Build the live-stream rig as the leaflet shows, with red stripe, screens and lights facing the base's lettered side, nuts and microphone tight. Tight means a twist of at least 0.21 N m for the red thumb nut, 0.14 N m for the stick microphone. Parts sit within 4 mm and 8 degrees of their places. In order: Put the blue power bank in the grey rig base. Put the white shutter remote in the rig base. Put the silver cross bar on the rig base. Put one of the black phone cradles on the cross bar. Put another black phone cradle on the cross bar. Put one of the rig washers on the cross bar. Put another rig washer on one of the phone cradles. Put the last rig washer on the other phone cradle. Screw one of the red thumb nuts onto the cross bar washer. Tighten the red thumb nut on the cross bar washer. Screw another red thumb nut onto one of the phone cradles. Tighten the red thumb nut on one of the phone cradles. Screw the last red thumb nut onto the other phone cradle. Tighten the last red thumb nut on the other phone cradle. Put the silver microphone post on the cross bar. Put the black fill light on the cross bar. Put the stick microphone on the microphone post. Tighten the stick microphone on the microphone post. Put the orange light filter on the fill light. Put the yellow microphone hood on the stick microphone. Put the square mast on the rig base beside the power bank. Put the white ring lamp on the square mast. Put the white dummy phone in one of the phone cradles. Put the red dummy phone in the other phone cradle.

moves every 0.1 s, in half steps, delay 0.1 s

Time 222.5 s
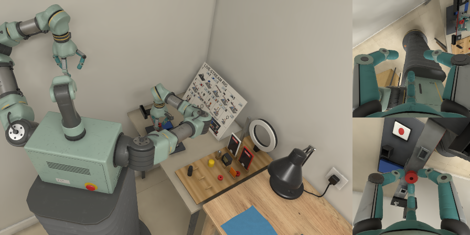C547 R492792513500600500408500461034t500475646i521513646m478512646e539728461 L397688492500600499583500556059t500538639i532481639m468481639e333657483

R500498498500368500500
R500498498500368500500
R500498498500368502500
R500496498500368502500
R500496498500368500500
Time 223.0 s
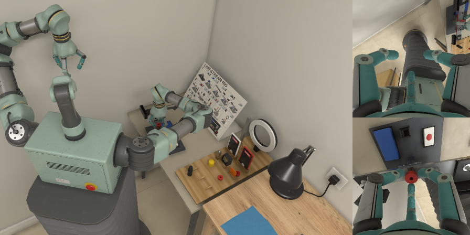C547 R492792513500600500480500402036t500474646i522513646m478513646e539720463 L397688492500600499583500556059t500538639i532481639m468481639e333657483

R500496496500368500500
R498496498500368500500
R498498496500368500500
R500498498500368500500
R500498498500368502500
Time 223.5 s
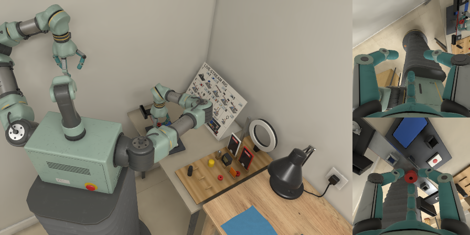C547 R491792513500600500570500428036t500474646i522513646m478513646e539714464 L397688492500600499583500556059t500538639i532481639m468481639e333657483

R500496498500368502500
R500496498500368502500
R500496498500368500500
R500498498500368500500
R500498498500368500500
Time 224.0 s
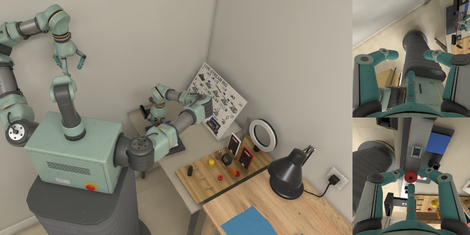C547 R492792513500600500599500517036t500474646i522513646m478513646e538708466 L397688492500600499583500556059t500538639i532481639m468481639e333657483

R500498496500368500500
R500496498500368500500
R498496498500368500500
R500496498500368500500
R500498496500376502500
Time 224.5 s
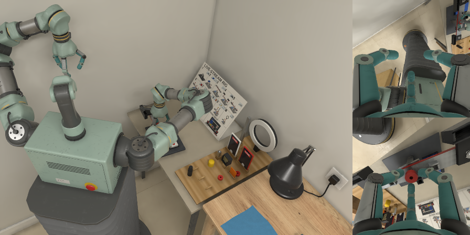C547 R492792513500600500542500591036t500474646i522513646m478513646e537703467 L397688492500600499583500556059t500538639i532481639m468481639e333657483

R500498496500410502500
hold
hold
Rt500504500i497499500m503498500
Rt500511500i490495500m510494500
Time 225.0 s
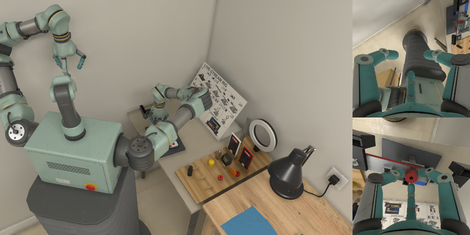C547 R491792513500600500485500599036t500474646i522513646m478513646e536701468 L397688492500600499583500556059t500538639i532481639m468481639e333657483

Rt500511500
Rt500501499i498499499m503499499
R500498498t500504497i494496496m506496496
Rt500508495i489493493m511494493
Rt500506497i492495495m508495495
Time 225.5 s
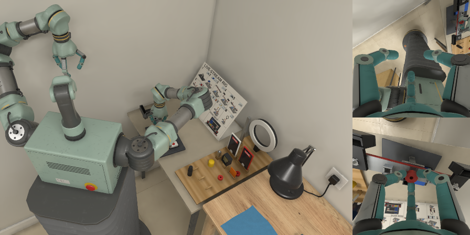C547 R491792513500600500485500599025t500480646i518511647m482510647e536701468 L397688492500600499583500556059t500538639i532481639m468481639e333657483

Ri492495496m507496496
R500496496500506500500
R500496496500542500500
R500496498500584500500i493495497
R500496498500616498500e504524496
